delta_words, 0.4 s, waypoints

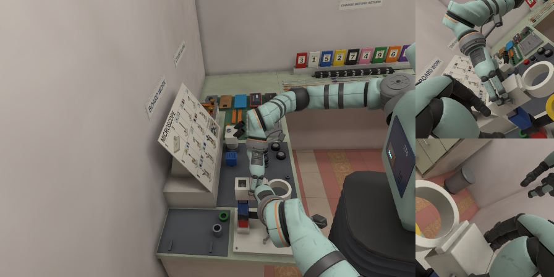R 65 619 537, -21 98 4, -11 1 -99, 43, tips 14 12 105, 18 67 105, 3 67 105. L 73 554 404, -6 96 26, 21 27 -94, 15, tips 13 -20 104, 12 -59 105, 6 -36 62. Base. Camera 1681, -8 62 78, 99 12 0

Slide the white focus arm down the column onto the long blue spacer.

R right 1 down 25 tipleft 3 close 15t507555468i498460483m501477492 L right 0 tipaway 0t500500500i500500500m500500500 B500500500
